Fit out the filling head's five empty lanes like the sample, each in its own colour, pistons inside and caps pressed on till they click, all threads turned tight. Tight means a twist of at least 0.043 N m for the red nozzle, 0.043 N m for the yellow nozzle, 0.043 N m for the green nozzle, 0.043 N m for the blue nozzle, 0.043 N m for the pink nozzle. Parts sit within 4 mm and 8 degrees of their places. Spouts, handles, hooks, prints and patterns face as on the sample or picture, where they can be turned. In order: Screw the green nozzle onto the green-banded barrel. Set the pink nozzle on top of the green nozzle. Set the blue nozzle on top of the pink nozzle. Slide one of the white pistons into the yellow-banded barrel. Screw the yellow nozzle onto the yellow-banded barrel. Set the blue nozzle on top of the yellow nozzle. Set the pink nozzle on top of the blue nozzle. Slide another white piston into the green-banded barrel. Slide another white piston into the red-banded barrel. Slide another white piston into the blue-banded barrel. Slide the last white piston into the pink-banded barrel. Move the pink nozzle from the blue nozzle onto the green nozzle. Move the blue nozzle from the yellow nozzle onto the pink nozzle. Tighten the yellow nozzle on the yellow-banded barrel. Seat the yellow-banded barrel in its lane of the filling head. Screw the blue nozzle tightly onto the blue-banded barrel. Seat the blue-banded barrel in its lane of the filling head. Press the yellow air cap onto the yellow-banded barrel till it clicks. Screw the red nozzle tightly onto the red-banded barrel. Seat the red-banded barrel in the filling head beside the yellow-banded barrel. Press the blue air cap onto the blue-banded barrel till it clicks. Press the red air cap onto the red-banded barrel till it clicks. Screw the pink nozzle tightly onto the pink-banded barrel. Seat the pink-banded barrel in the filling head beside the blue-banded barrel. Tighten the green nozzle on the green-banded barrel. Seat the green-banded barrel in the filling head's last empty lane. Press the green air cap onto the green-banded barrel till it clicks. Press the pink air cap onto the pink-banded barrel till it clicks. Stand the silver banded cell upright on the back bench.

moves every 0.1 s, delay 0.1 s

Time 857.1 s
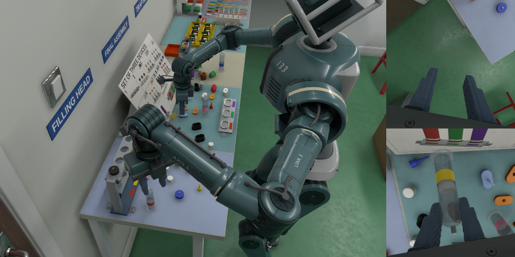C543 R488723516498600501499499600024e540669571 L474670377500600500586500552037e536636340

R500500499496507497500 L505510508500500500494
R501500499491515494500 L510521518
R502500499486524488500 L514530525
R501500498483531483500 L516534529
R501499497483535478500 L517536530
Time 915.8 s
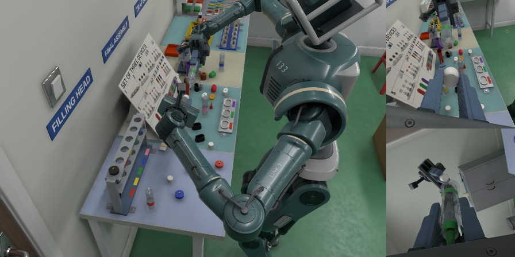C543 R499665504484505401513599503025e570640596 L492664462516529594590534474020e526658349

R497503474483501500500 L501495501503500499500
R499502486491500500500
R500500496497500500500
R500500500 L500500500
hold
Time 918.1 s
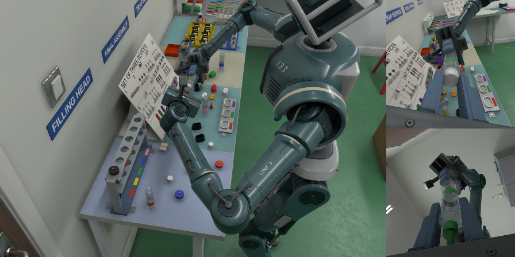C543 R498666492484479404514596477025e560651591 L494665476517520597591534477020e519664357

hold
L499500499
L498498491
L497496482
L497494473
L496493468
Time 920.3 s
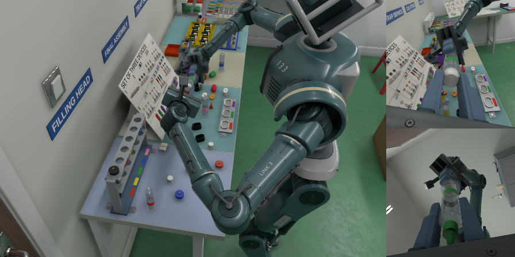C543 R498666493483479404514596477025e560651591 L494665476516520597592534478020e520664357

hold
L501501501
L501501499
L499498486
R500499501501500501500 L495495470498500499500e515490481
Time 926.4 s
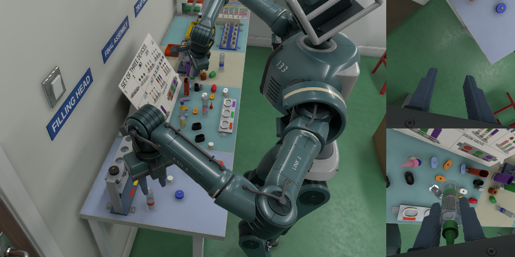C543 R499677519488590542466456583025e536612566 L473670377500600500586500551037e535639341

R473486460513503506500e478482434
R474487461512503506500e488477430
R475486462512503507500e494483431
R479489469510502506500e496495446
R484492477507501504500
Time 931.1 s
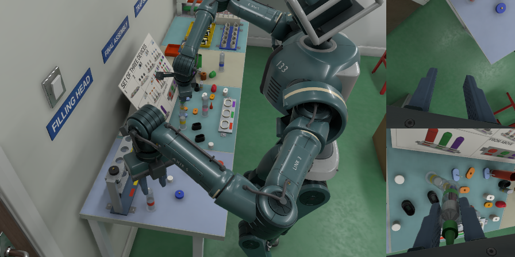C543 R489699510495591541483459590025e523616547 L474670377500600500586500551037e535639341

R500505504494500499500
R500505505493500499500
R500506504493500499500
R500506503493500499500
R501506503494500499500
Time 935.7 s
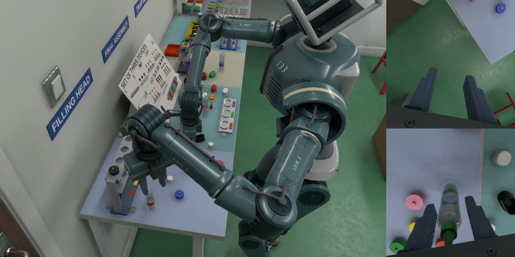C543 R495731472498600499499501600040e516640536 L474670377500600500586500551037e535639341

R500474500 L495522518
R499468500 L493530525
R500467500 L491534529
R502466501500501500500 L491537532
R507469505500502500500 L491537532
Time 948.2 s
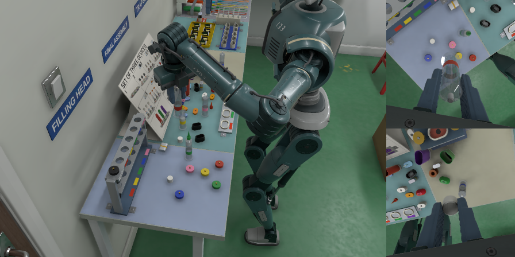C543 R519670632497598483526518595020e593627658 L487655449503598520584486552025e544633403

R494494444475501503500 L512509553529495493500
R494494443474502503500e498502500 L512509554529496492500
R494493444474502503500 L511508553529496492500
R494493445475501503500 L511507552528496491500
R495493445475501503500 L511506551528497491500e502509498
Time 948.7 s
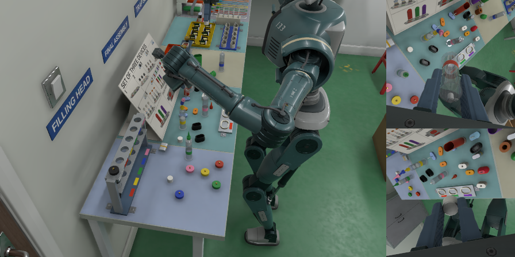C543 R515666602490579440526560575020e592629658 L494660478511573567575449543025e548639401

R494492445474501503500 L511505551529497490500e499510501
R494491446474502503500 L511505550529497490500e494514504
R495491446475502503500 L511505549528498490500e490521507
R495491449476501503500 L510505547527499490500e486530511
R496494463482501502500 L509504540523500492500e488541514
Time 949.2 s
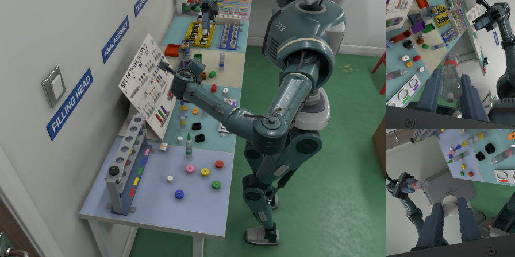C543 R512662572485543411523589539020e586634658 L500663506516527595560421512025e546647402

R497496477488501501500 L507503533519500494500e492548517
R499496483491500501500 L506502528518500494500e497550519
R499499489495500501500 L506502526517500494500e499548522
R499500496498500501500 L505503523514500494500e501542522
L503502515509500496500e501527516
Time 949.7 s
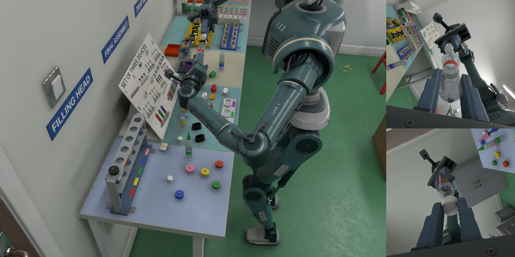C543 R510660558483521404521596518020e579639656 L504665524517488598549415481025e542671412

hold
hold
hold
L501500500
R500500496
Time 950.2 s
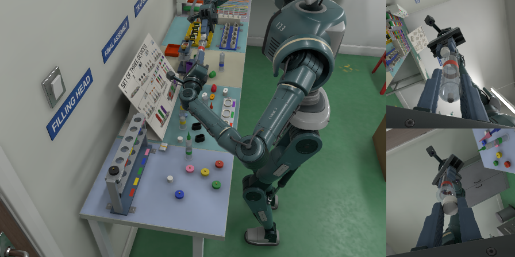C543 R510660558483521404520596517020e579639656 L505666528516479596546415474025e542678416

R499498485
R499498477
R499499478
R499499483
R499500488
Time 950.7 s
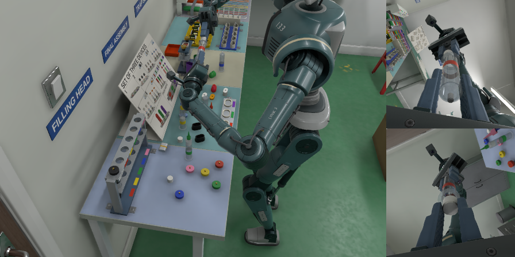C543 R510659550484521404520596517020e574638654 L505666528516479596546415474025e542678416

R498501491
R498502491
R498502492
hold
hold
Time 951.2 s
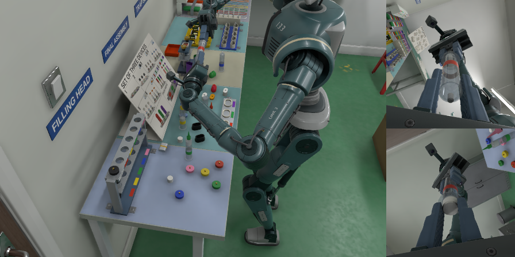C543 R509660545484521404521596517020e569639652 L505666528516479597546415474025e542678416

hold
R500501496
R499501494500500500517
hold
hold
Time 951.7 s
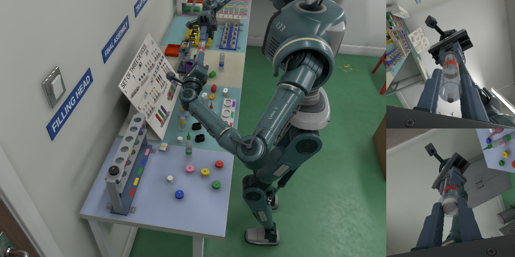C543 R509660544483521404521596517024e569639652 L505666527516479597546415474025e542678416

hold
R501500500
R503498514
R505495530502500500500 L501500503500500501500
R505498544509500499500e530484512 L503507506494500504500e499500501
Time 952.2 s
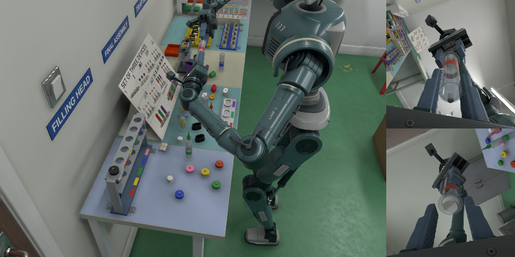C543 R510659548483521404521596518037e570639652 L505666528516479596546415474025e542678416

R505504549516499497500 L506515509486499508500e497496500
R505508552521499496500 L507524513477499512500e489485498
R505510554523500496500 L509530517471500515500
R505509556524500496500 L510532517469501516500
R505509557525500496500 L510533515469503516500
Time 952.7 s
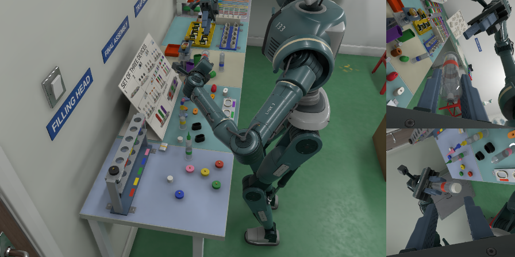C543 R513662575486553416526584548037e586631657 L509677535517519597563423504025e537672416

R505509558525500496500 L509534514468504516500
R505509558525500496500e508491500 L508533513467505516500
R505509558525499496500e504490499 L508531512467506516500
R505508558525499496500 L508530512467507515500
R505507558524500496500 L507529511468508513500
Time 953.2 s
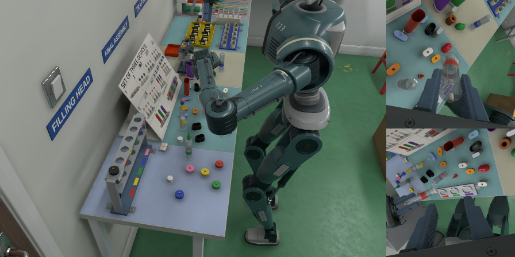C543 R516666607491585448531552580037e592627658 L515695543512575565584458533025e519655429

R505506559524500496500 L507527510468509511500e473478566
R506506559525500496500 L507526510468510510500e479477570
R506505557524500496500 L507523509470510508500
R504504548520500497500 L507517507476508506500
R503502536515500497500e500494499 L505511505483506504500
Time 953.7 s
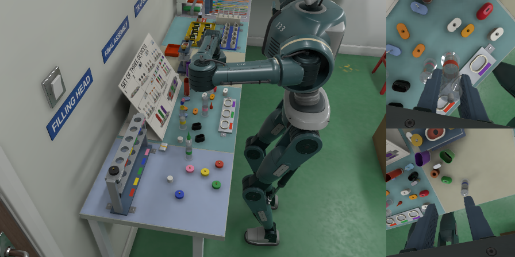C543 R519670638498599489534511594037e593626658 L520709549502599512595495530025e506644465

R502501519509500498500e500494499 L503506502491503501500
Re500499500
hold
R500500500
L500501501
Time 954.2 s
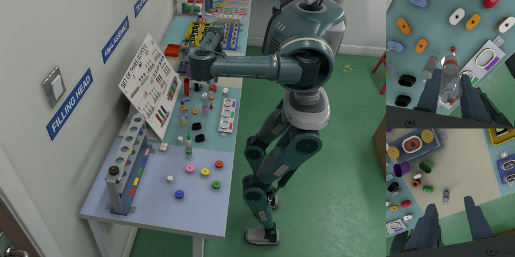C543 R520670645500600500534500594037e593625658 L521711549500600500596500526025e507643476

L502510502
L503519503
L502519502
L501516501
L501514501
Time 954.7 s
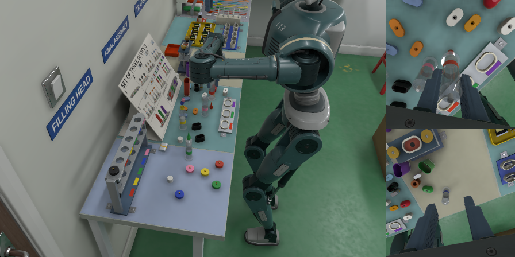C543 R520670645500600500534500594037e593625658 L522718550500600500596500526025e507646478

L500514501
L500518499
L500523499
L500524500
L500522500
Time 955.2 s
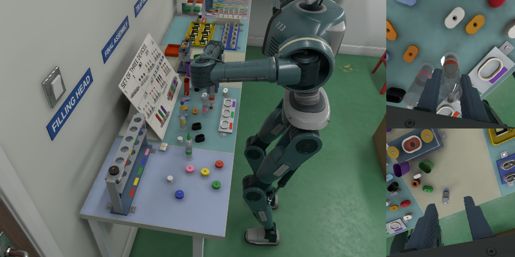C543 R520670645500600500534500594037e593625658 L522727550500600500596500526025e508651479

L500514500
hold
hold
hold
L500488499
L500473499e497483497
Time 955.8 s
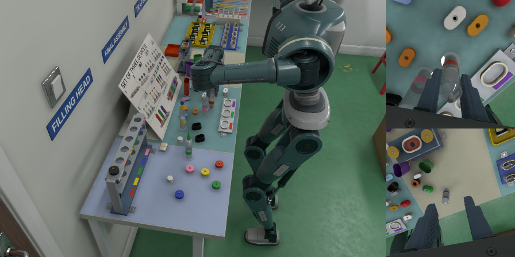C543 R520670645500600500534500594037e593625658 L522731550500600500596500526025e508655479

L500463500e496476496
L501459500501499500500
L500453500502496500500
L500449500503493500500
L499449497505490500500
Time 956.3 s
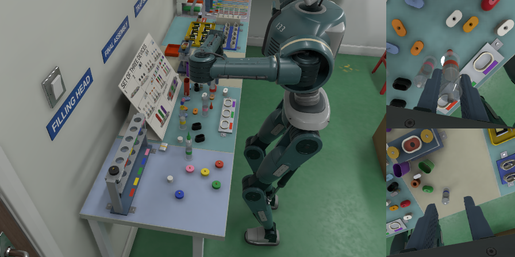C543 R520670645500600500534500594037e593625658 L522711550500600502596500529025e507643476

L497451491508487500500
L493459480511481499500e502483457
L489469469514476497500e506492440
L486478461516474495500e514501430
L485483458517473494500
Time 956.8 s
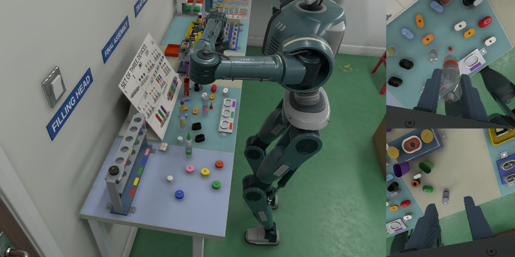C543 R520670645500600500534500594037e593625658 L517685540498597523579487560025e509634449

L485483457518472492500
L485482457518473490500
L485484457517474488500
L484483457517474487500
L485483458518476485500e553504453
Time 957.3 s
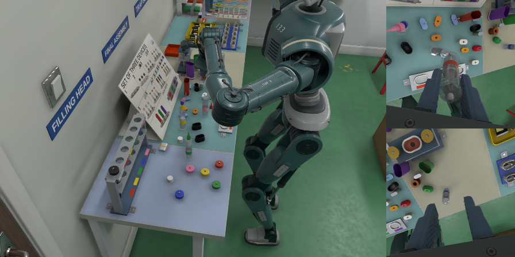C543 R520670645500600500534500594037e593626658 L509677518496587549540456581025e526640418

L486484460517479485500e550500463
L487486466514483487500
L491491477510488490500
L495495489505494495500
hold
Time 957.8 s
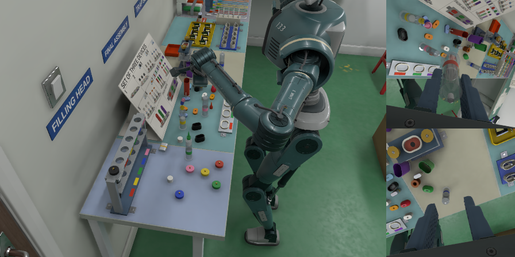C543 R520670645500600500534500594037e593625658 L502669499494571570496430571025e549641400

L500500500500500500500
hold
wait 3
L500501500
hold
hold
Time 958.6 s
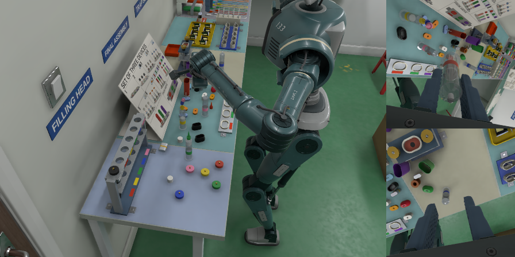C543 R520670645500600500534500594037e593625658 L502669498494571571495429570025e550641399

hold
L494512497501500499500
L486524493503499499500
L480534489504499499500
L479538488504499500500
L482535495503499500500
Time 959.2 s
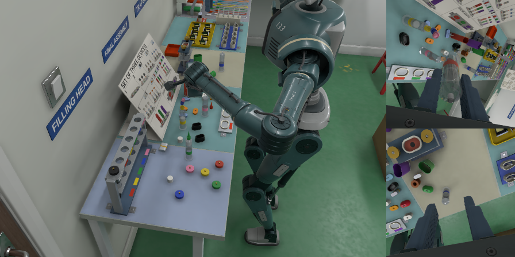C543 R520670645500600500534500594037e593625658 L496678495494568573493427568025e551644399

L488528504502499500500
L493522511
L496517515
L498513515
L498511513
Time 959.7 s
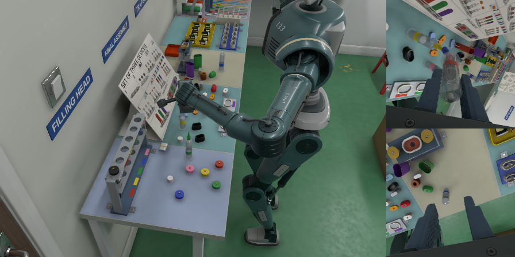C543 R520670645500600500534500594037e593625658 L490694497493566575492425565025e546649402

L499509510499500500500
L500507508497499500500
L501504507492497502500
L502502506488495503500e490492506
L502503503491496502500e492492505
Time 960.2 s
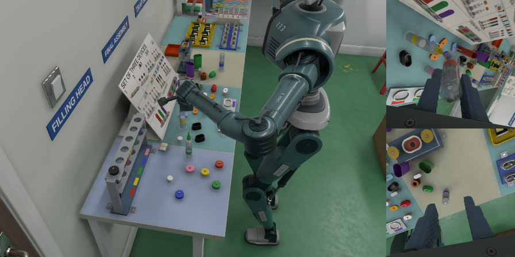C543 R520670645500600500534500594037e593625658 L490697503491569572492428569025e541650405

hold
L500505499
hold
L501505500496499499500
L502505502491497500500
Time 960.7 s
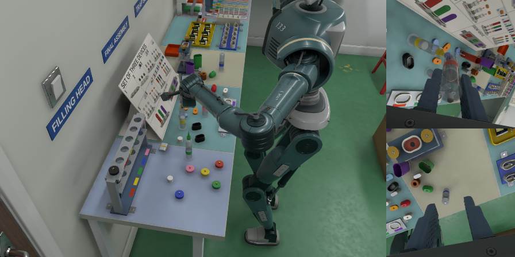C543 R520670645500600500534500594037e593625658 L491697504487573567491432573025e540648406

L502506505486494502500
L501506506486493501500
L500506505488495500500
L499507505490497499500
L498508505492497498500
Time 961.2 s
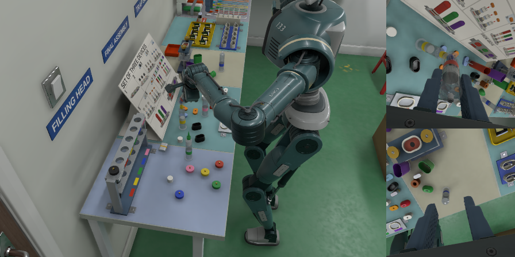C543 R520670645500600500534500594037e593625658 L491698508480584551486446583025e532646412

L498509504493498497500
L498509503493499497500
L498509503493499497500
L498508503493499497500
L498507502493500496500
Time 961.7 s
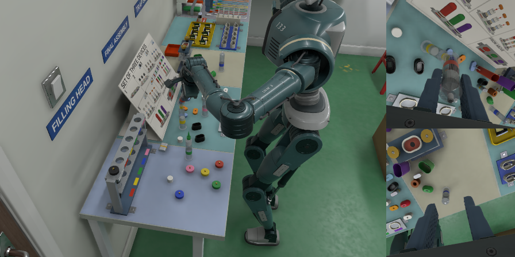C543 R520670645500600500534500594037e593625658 L490700510482589542482455588025e527646417

L499507502492500496500
L499506502492500496500
L499506502493500497500
L498506502494500497500
L498506501494500497500
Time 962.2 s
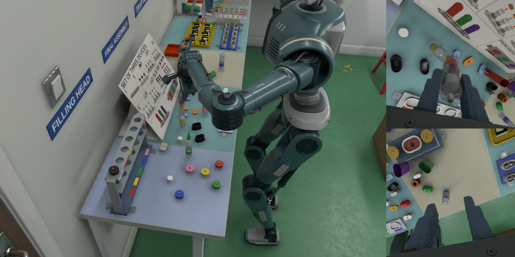C543 R520670645500600500534500594037e593625658 L490702512487594532481466592025e521645424

L499506502494500497500
L500506501495499497500
hold
L500507498498500499500
hold
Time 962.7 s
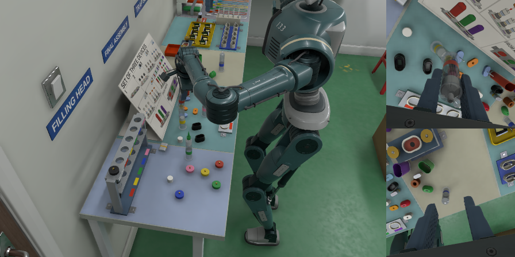C543 R520670645500600500534500594037e593625658 L489702513490596525479473594025e518644428

hold
L502499496500500500500
L503492493502500501500
L504486492506500503500
L506485490510500504500
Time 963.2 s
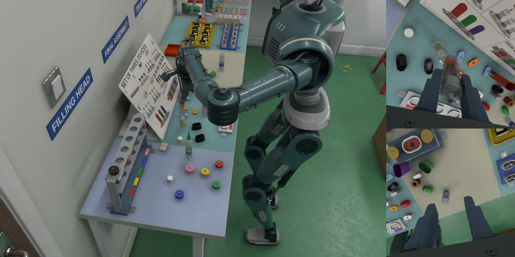C543 R520670645500600500534500594037e593625658 L489701512488596526479472594025e520644426

L506488488512500505500
L506490487513500506500
L507491486513500506500
R500500500 L508490485513500506500
L509487482511501505500
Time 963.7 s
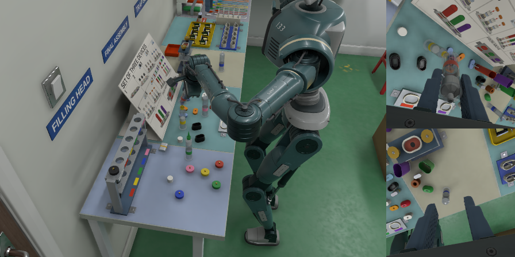C543 R520670645500600500534500594037e593625658 L492694505479586546483450585025e534645410

L510483481508501503500
L510476486
L508472497
L506475518496499498500e477490512
L503481538491499496500e451487531
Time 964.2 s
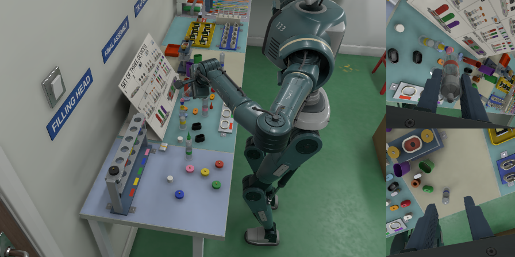C543 R520670645500600500534500594037e593625658 L497683498475578557487439578025e548642401

L501486548489499495500e440486546
L502490550489499495500e444485553
L503501548489499495500e452486558
L503514545489499494500e461491559
L502528540489499494500
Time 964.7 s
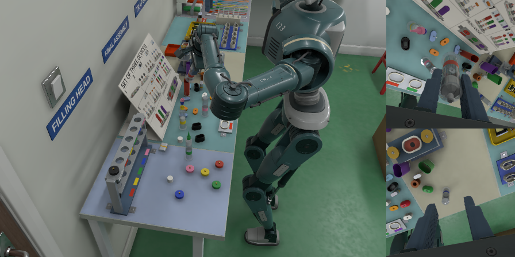C543 R520670645500600500534500594037e593625658 L499677522482590540480457588025e520635426

L502538533489500495500
L502543529490500496500
L502545527491499496500
L501546526491499495500
L501545525490499495500e494516547
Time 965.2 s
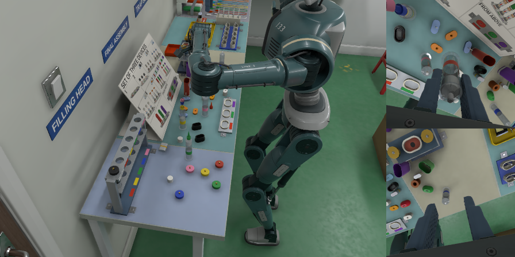C543 R520670645500600500534500594037e593625658 L501697541491598520476478595025e508639455

Re500499500 L502546526490499496500
L502543525491499496500
L502536521493500496500
L501528515495500497500
L500514508
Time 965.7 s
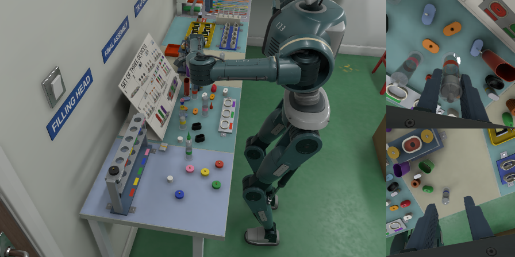C543 R520670645500600500534500594037e593625658 L502721554500600502474498596025e507649480

L500504502499500500500
hold
hold
hold
L500500500
L500504500
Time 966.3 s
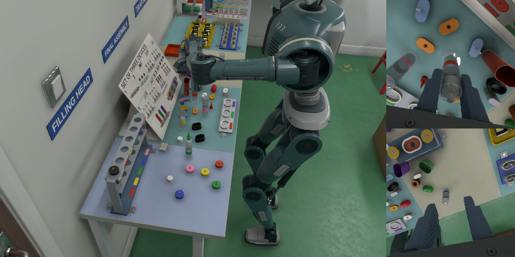C543 R520670645500600500534500594037e593625658 L502725556501600499473501596025e508652484

L499511500
L499515500
L500513500
L500510500
L500508500
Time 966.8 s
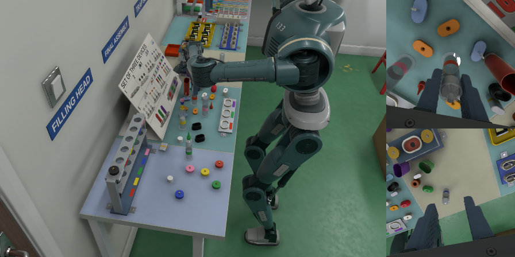C543 R520670645500600500534500594037e593625658 L502731556501600499473501596025e509655484

L500506500
hold
L500504500501500500515
hold
hold
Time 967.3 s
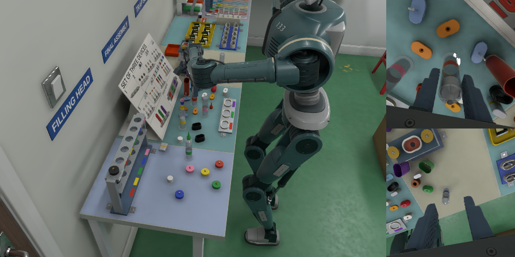C543 R520670645500600500534500594037e593625658 L502733556501600500473500596035e509656484

hold
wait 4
L500499500
hold
hold
hold
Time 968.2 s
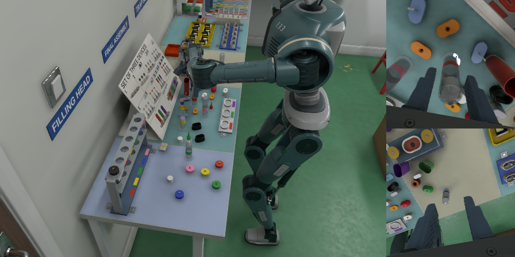C543 R520670645500600500534500594037e593625658 L502732556501600500473500596040e509656484

R505513495500499500503 L500487500
R511527489500498500500 L500473500
R515537484500498500500 L500466500
R517543481500498500500 L500464498500499500500
R518546481500497500500 L499459495500494500500e496475492
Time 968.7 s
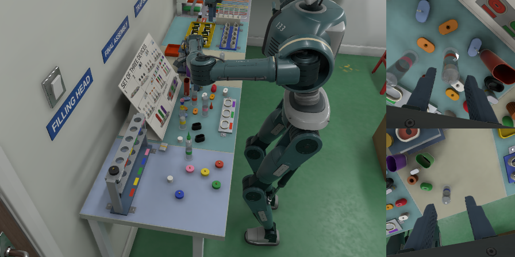C543 R525683639500600500531500595040e597629659 L502721556501600501473500596040e508651482

R518546481500497500500 L499454491501489500500
R519545480500497501500 L498451488502486500500
R518543481 L497452485502485500500
R515536484500498500500 L495456478503483499500
R511528488 L493462470503482499500
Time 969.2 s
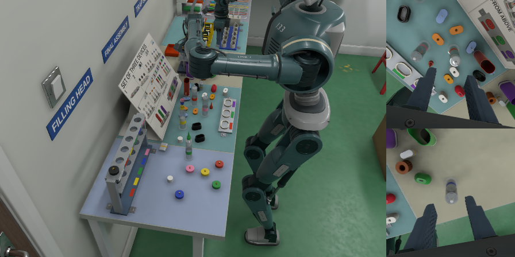C543 R535707629500600500527500596040e601637660 L500695550500600504452497587040e506638474

R505514493499499500500 L490474461503482499500e504486457
R502504498 L489486455502483499500
L488494451502484498500
L488499451502485498500
L488503451503485499500
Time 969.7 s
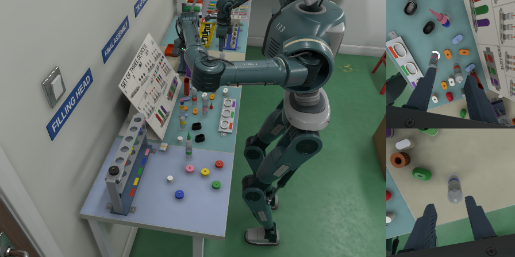C543 R537713627500600500525500597040e601638660 L494685526500600509426494567040e509633451

L488508452503484499497
L489518456502483498500e519509461
L490528462502482497500e518510468
L492538472503482497500
L494545480503483498500
